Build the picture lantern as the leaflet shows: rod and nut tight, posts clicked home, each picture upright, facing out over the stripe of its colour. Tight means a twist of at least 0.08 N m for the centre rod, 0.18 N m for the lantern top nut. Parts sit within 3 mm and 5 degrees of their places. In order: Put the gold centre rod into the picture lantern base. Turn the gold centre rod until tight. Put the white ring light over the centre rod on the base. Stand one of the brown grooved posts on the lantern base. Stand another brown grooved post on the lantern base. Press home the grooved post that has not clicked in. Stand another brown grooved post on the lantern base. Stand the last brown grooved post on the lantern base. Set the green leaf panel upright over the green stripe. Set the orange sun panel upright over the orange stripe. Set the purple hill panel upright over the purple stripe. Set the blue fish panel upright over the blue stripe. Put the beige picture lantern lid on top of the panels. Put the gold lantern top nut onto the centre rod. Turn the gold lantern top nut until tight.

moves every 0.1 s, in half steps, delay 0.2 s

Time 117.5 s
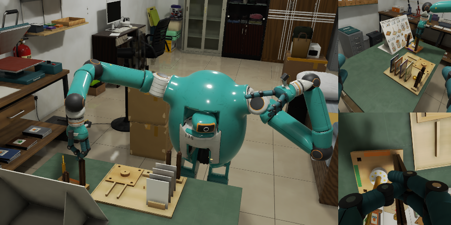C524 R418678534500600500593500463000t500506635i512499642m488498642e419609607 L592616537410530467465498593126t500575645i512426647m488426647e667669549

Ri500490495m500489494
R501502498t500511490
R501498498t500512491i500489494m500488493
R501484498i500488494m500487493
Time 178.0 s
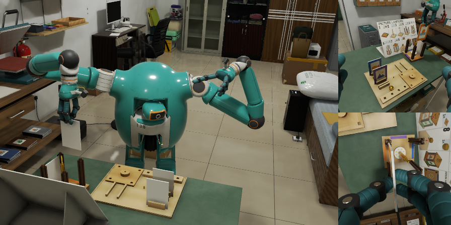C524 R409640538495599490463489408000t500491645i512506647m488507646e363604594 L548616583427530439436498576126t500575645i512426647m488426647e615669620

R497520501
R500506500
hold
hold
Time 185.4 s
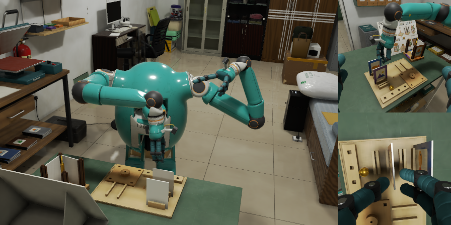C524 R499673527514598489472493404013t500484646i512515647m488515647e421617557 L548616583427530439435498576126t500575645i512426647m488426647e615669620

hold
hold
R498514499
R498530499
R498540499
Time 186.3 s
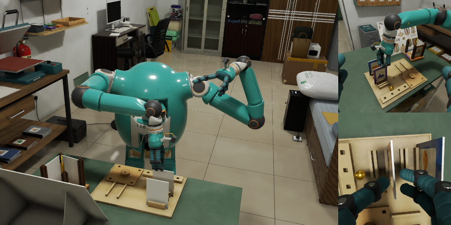C524 R499683527514598489472493404013t500484646i512515647m488515647e420623557 L548616583427530439436498576126t500575645i512426647m488426647e615669620

R500504500
hold
Rt500505500i500495500m500496500
Rt500506500i500494500m500495500
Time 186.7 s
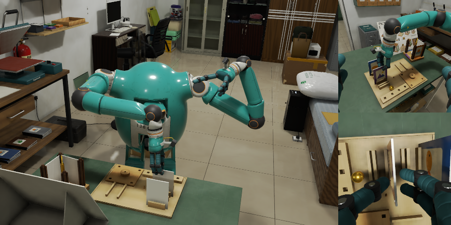C524 R499686527514598489472493404013t500484646i512515647m488515647e420625557 L548616583427530439436498576126t500575645i512426647m488426647e615669620

Rt500506500i500494500m500495500
Rt500506500i500494500m500494500
Rt500505500i500494500m500495500
Rt500502499i500498499m500497500
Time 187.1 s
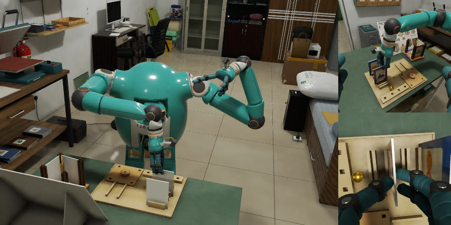C524 R499686527514598489472493404002t500490646i512509647m488510647e420625557 L548616583427530439436498576126t500575645i512426647m488426647e615669620

Rt500505497i500496497m500497498
Rt500509495i500493496m500495497
Rt500511494i500492496m500493496
R500496500t500510495
R500480500i500492497
R500460500
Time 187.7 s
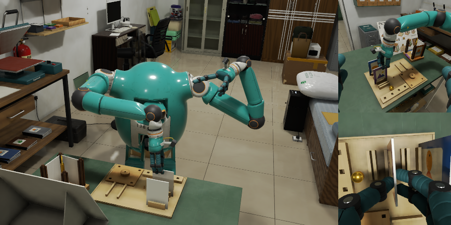C524 R499686527514598489472493404000t500492645i512508647m488508646e420625557 L548616583427530439436498576126t500575645i512426647m488426647e615669620

R496436499500504500500
R486418500502508501500
R468416501500518500500
R448424499500530500500
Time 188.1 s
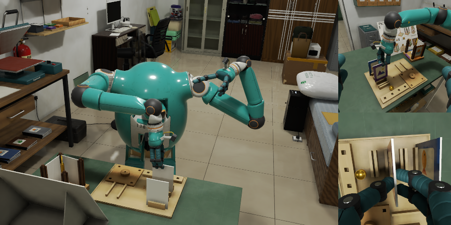C524 R499678526514598488471493405000t500492645i512508647m488508646e420620557 L548616583427530439436498576126t500575645i512426647m488426647e615669620

R423442500499544502500e442456519
R407456499499554502500e431460524
R398466497499560502500
R396470498499560502500
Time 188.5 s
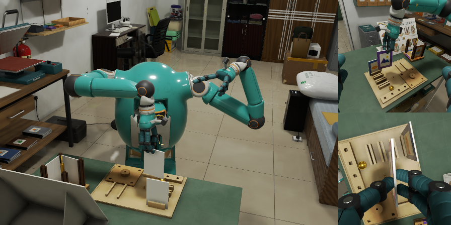C524 R487661526510598485451492413000t500492645i512508647m488508646e411610560 L549616583427530439436498576126t500575645i512426647m488426647e615669620

R396476498499560502500
R398476497499562502500
R397474496501562503500
R397472496501560503500
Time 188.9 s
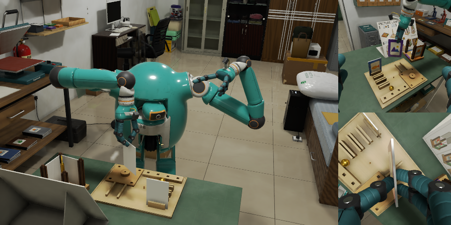C524 R464655526502598481417491445000t500492645i512508647m488508646e395605567 L548616583427530439436498576126t500575645i512426647m488426647e615669620

R397474496501560503500e454482537
R397474496499562504500
R400474496499560504500
R404478496502556504500
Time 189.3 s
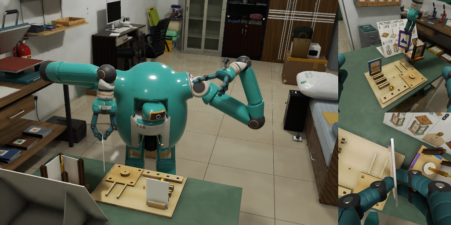C524 R441649525491598482401489488000t500492645i512508647m488508646e384602575 L548616583427529439436498576126t500575645i512426647m488426647e615669620

R422482499501546503500
R443492498501534503500
R468506498502520501500
R485518497500508500500
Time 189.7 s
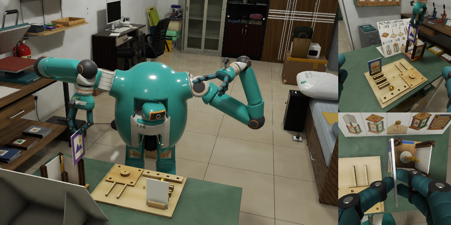C524 R421644525483598488405487529000t500492645i512508647m488508646e376600581 L548616583427530439436498576126t500575645i512426647m488426647e615669620

R496516499499502502500
hold
R500500500
hold
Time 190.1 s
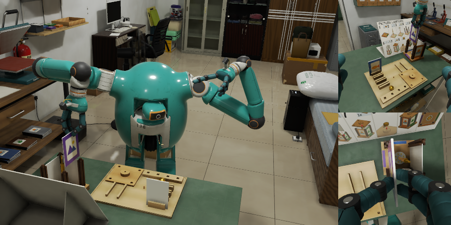C524 R416646525481598490409486538000t500492645i512508647m488508646e374601582 L548616583427530439436498576126t500575645i512426647m488426647e615669620

hold
R500504500498500499500
R500508500497502498500
R501510498496502499500
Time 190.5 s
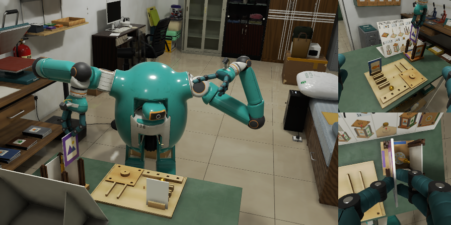C524 R416646525481598490409486538000t500492645i512508647m488508646e374601582 L548616583427530439436498576126t500575645i512426647m488426647e615669620

R501510498
R500512500498500499500
R500510500
R500510500
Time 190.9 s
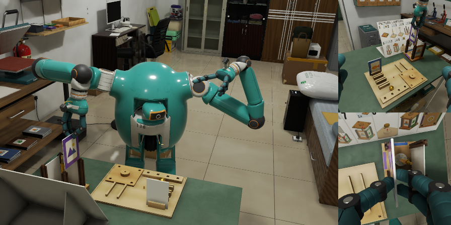C524 R416649524481597487409487539000t500492645i512508647m488508646e374602583 L548616583427530439436498576126t500575645i512426647m488426647e615669620

R500510500
R500510500
R500508500
R500510500
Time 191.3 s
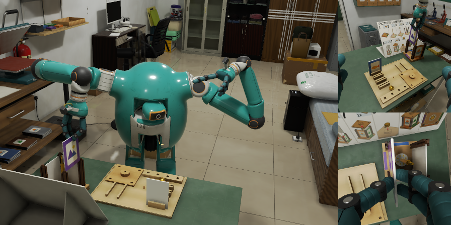C524 R416651524482597487409488540000t500492645i512508647m488508646e373603583 L548616583427530439436498576126t500575645i512426647m488426647e615669620

R500510500
R500510500
Rt500509496i500491496m500494498
hold
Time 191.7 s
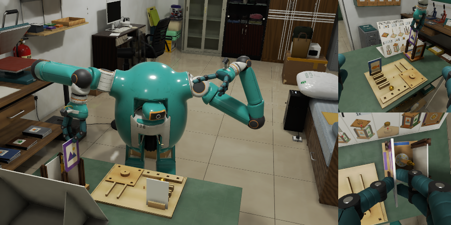C524 R416653524481597487409488540000t500492645i512508647m488508646e373604583 L548616583427530439436498576126t500575645i512426647m488426647e615669620

hold
R500518500e500500500
R500536500e498506499
R498548499e494516498
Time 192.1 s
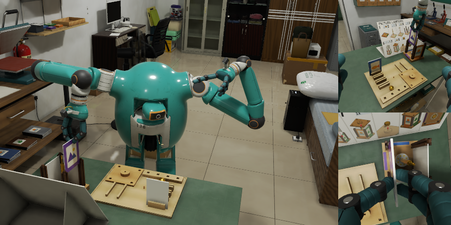C524 R416654524482597487409488540000t500492645i512507647m488508646e372604583 L548616583427530439436498576126t500575645i512426647m488426647e615669620

R500554500e495518497
R500556500
R500556500
R500558500
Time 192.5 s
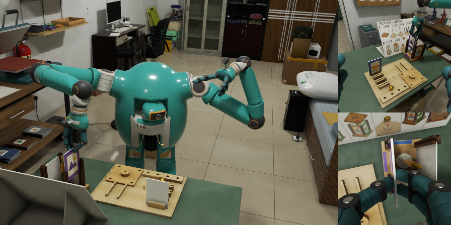C524 R416665524481597487409488540000t500492645i512507647m488508646e372607582 L548616583427530439436498576126t500575645i512426647m488426647e615669620

R501554498
R501548498
R500540500
R500528500
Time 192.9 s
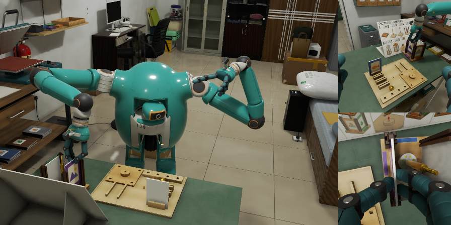C524 R416677525481597487409488540000t500492645i512508647m488508646e371612581 L548616583427530439436498576126t500575645i512426647m488426647e615669620

R501520498
hold
Rt500507497i500493497m500495498
Rt500502499i500498499m500498499
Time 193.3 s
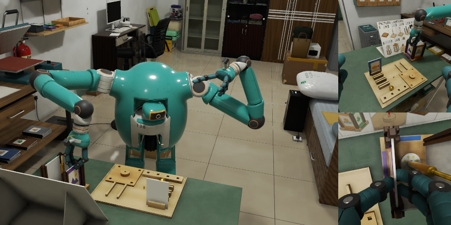C524 R416683525481597487409488540000t500492645i512508647m488508646e371615580 L548616583427530439436498576126t500575645i512426647m488426647e615669620

Rt500499500i500501500m500501500
Rt500498500i500502500m500502500
Rt500497500i500503500m500503500
Rt500495500i500504500m500504500
Rt500495500i500504500m500504500
hold
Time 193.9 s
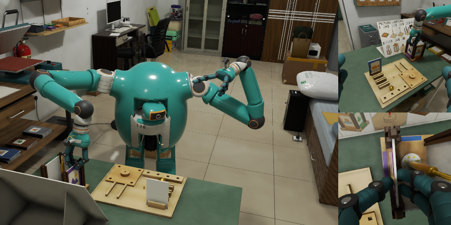C524 R416683524482597487409488539004t500489645i512511647m488511647e371615580 L548616583427530439436498576126t500575645i512426647m488426647e615669620

Rt500498500
hold
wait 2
R499482502
R500462500
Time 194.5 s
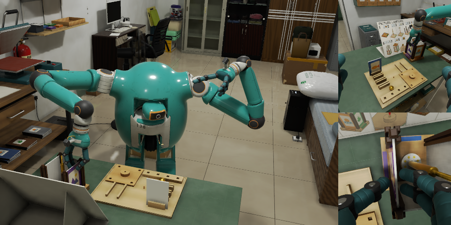C524 R416683524482597487409488539012t500485645i512514647m488514647e371615580 L548616583427530439436498576126t500575645i512426647m488426647e615669620

R506436499500496500500
R513420499500492500500t500499500e511466502
R529424495503482499500e521464494
R549440492506472499500e528478483
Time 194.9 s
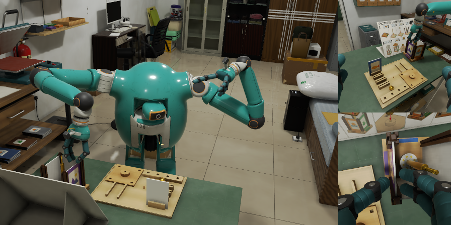C524 R417672524482597487408488537012t500485645i512514647m488514647e371612581 L548616583427530439436498576126t500575645i512426647m488426647e615669620

R573460484504456498500e543488468
R593480480506444499500
R607492480508438498500
R613498479508434498500
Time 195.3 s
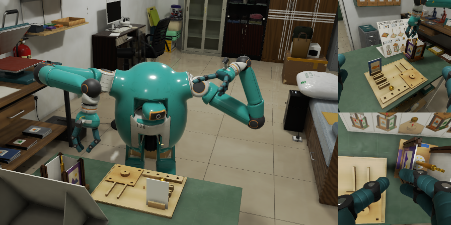C524 R430661522487598485401489511013t500484645i512514647m488514647e377606577 L548616583427530439435498576126t500575645i512426647m488426647e615669620

R615500475507432500500
R614500477507432500500
R615500478506430502500
R614500477506430502500
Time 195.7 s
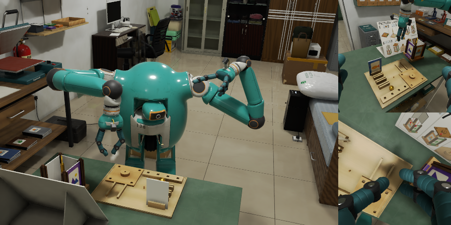C524 R455661516494599488408490461013t500484645i512514647m488514647e394608566 L548616583427530439435498576126t500575645i512426647m488426647e615669620

R615500478507432504500
R611502478506434506500
R600512480504440505500
R580524484502452504500
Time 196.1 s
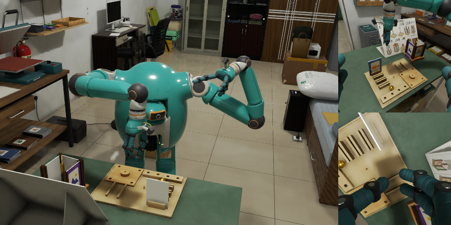C524 R480660511497600492440492420013t500484645i512514647m488514647e418610559 L548616583427530439435498576126t500575645i512426647m488426647e615669620

R555544489501466503500
R534556492500478500500
R518554495500488500500
R507540497
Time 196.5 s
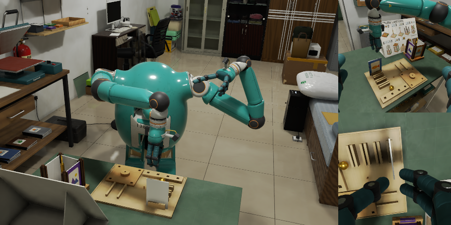C524 R496668508497600494470493405013t500484645i512514647m488514647e440615559 L549616583427530439435498576126t500575645i512426647m488426647e615669620

R501522498
hold
hold
R499514502
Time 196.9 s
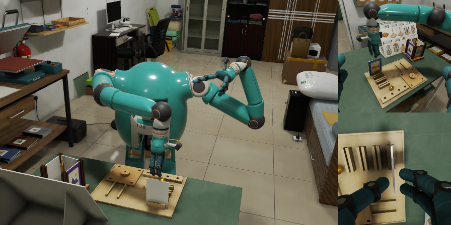C524 R498675508497600494473493404013t500484645i512514647m488514647e442620559 L548616583427530439435498576126t500575645i512426647m488426647e615669620

R499530502498498499500
R500538500
R500540500
R500534500
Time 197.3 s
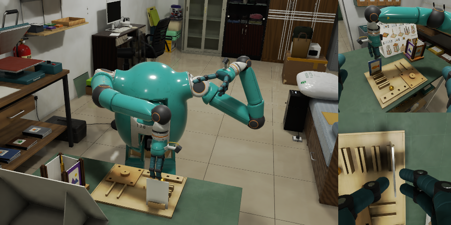C524 R498679508497600493474493404013t500484645i512514647m488514647e441621558 L548616583427530439436498576126t500575645i512426647m488426647e615669620

R500524500
R500512500
hold
hold
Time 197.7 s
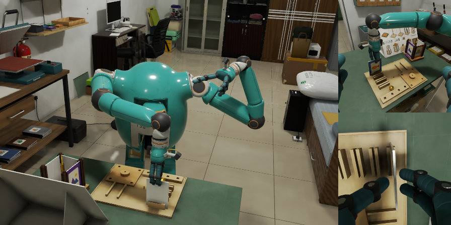C524 R498686508497600493474493404013t500484645i512514647m488514647e440625558 L548616583427530439436498576126t500575645i512426647m488426647e615669620

Rt500504500i500495500m500496500
Rt500505500i500494500m500495500
Rt500505500i500494500m500495500
Rt500505500i500494499m500495500
Rt500505500i500495499m500495500
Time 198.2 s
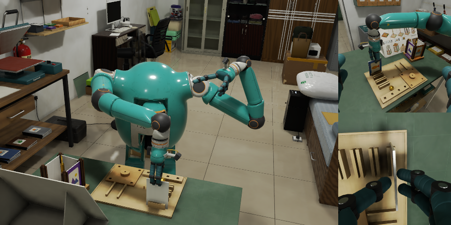C524 R498686508497600493474492404006t500488645i512510647m488511647e440625558 L548616583427530439436498576126t500575645i512426647m488426647e615669620

Rt500501500i500499500m500497500
Rt500503498i500496498m500498498
Rt500507496i500493497m500495497
Rt500510495i500492496m500494497
Rt500509496
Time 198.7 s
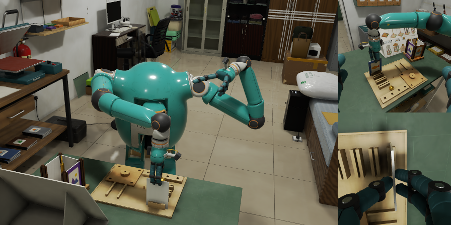C524 R498686508497600493474492404000t500490646i512508647m488508647e440625558 L548616583427530439436498576126t500575645i512426647m488426647e615669620

hold
hold
R500482500i500493497
R500460500
R494432501500506500500
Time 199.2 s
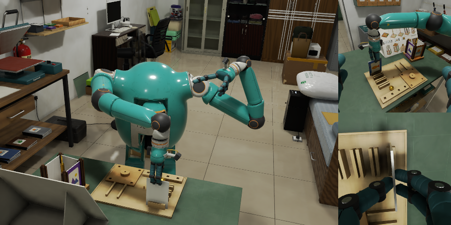C524 R497686508497600493474493404000t500491645i512507646m488507646e440625558 L548616583427530439436498576126t500575645i512426647m488426647e615669620

R484416502500514500500
R468414501500530500500
R452426504500546500500
R437446504500558500500
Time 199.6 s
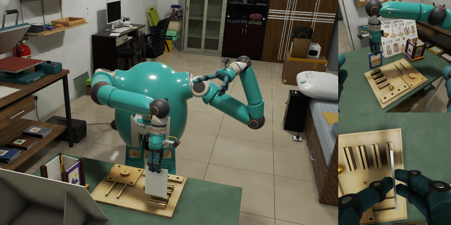C524 R495670508497600493466492406000t500491645i512506646m488507646e439618558 L549616583427530439436498576126t500575645i512426647m488426647e615669620

R430460504501564498500e443468503
R428472503501568498500
R430478504502568501500
R430482504502568501500
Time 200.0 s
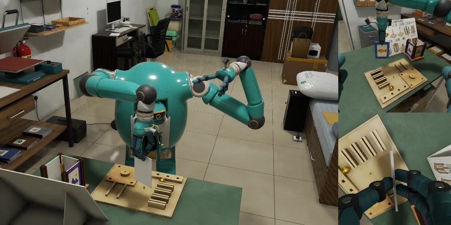C524 R481659509495600494428492431000t500491645i512507646m488507646e429610559 L548616583427530439436498576126t500575645i512426647m488426647e615669620

R428480503500568500500
R427480505500568500500
R427482505500568500500
R428482503500568500500
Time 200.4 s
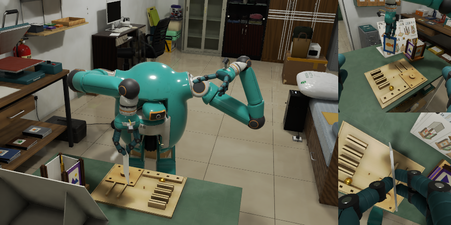C524 R465654510493600498403492476000t500491645i512506646m488507646e416606561 L549616583427530439436498576126t500575645i512426647m488426647e615669620

R428480503502568501500
R428480503502568501500
R428480503500568500500
R427480505500568500500
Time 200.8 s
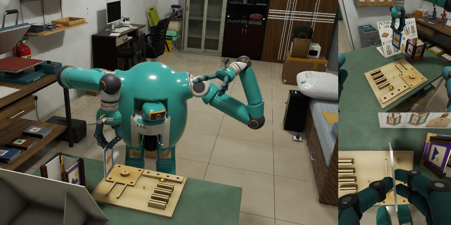C524 R449650511492600502404492528000t500491645i512507646m488507646e405604564 L548616583427530439436498576126t500575645i512426647m488426647e615669620

R427480505502568501500
R428480503502568501500
R428480503500566500500e464488522
R427480505499566502500e463486526
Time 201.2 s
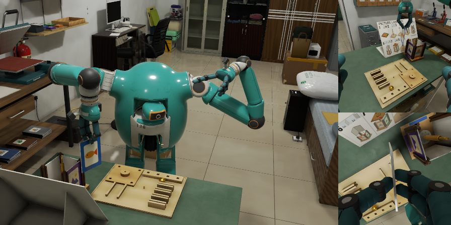C524 R433646512494600506431492572000t500491645i512506646m488507646e396602568 L548616583427530439436498576126t500575645i512426647m488426647e615669620

R427480505499568502500e468486522
R428480503500568500500
R428482503502568501500
R430482504502566501500
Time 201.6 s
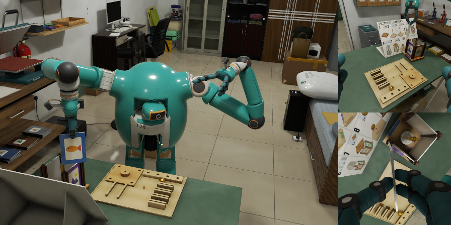C524 R417641513497600508476492597000t500491645i512506646m488507646e388599573 L548616583427530439436498576126t500575645i512426647m488426647e615669620

R432492505500564500500
R445508504500552500500
R460526502500536500500
R478536500500520500500
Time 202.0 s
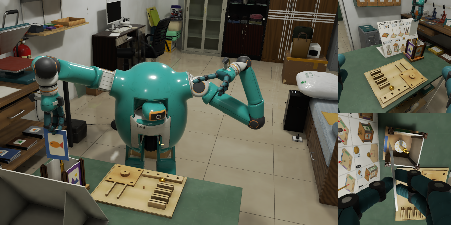C524 R402639514501600508525492597000t500491645i512506646m488507646e381599578 L548616583427530439436498576126t500575645i512426647m488426647e615669620

R493534500500508500500
R500522500
R500506500
hold
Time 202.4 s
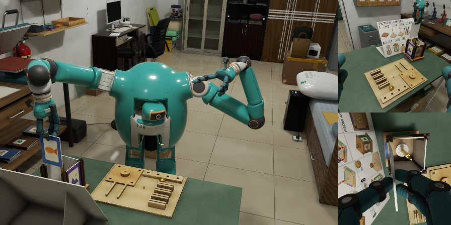C524 R398646514502600508537492592000t500491645i512506646m488507646e377602580 L548616583427530439436498576126t500575645i512426647m488426647e615669620

hold
hold
R500504500500502500500
R499510502500504500500
R499512502500504500500
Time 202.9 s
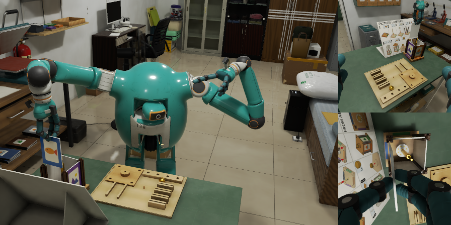C524 R398646514502600508537492592000t500491645i512506646m488507646e377602580 L548616583427530439436498576126t500575645i512426647m488426647e615669620

R500510500500504500500
R500510500
R500510500
R500510500
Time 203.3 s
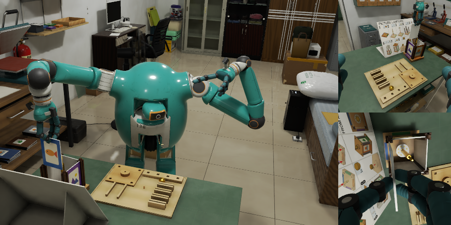C524 R398648514502600508540492591000t500491645i512506646m488507646e376603580 L548616583427530439436498576126t500575645i512426647m488426647e615669620

R500510500
R500510500
R500510500
R500510500
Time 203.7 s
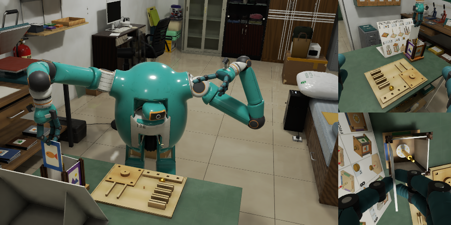C524 R398651514502600508540492591000t500491645i512506646m488507646e375604580 L548616583427530439436498576126t500575645i512426647m488426647e615669620

R500508500
R500508500
R500506500
hold
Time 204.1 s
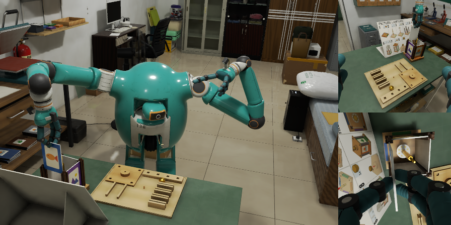C524 R398653514502600508540492591000t500491645i512506646m488507646e375605580 L548616583427530439436498576126t500575645i512426647m488426647e615669620

hold
R500516500
R500536500
R500550500
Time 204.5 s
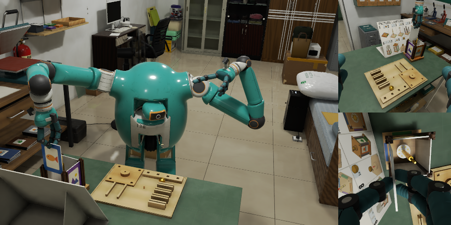C524 R398654514502600508540492591000t500491645i512506646m488507646e375605580 L548616583427530439436498576126t500575645i512426647m488426647e615669620

R498554499
R500556500
R500556500e496512499
R500556500
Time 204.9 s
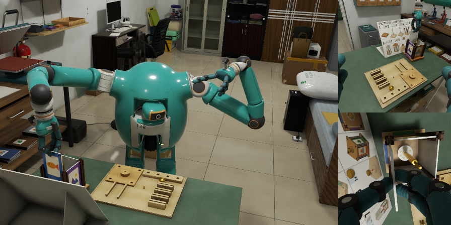C524 R398664514502600508540492591000t500491645i512506646m488507646e373609580 L548616583427530439436498576126t500575645i512426647m488426647e615669620

R500554500
R500550500
R501538498
R500528500
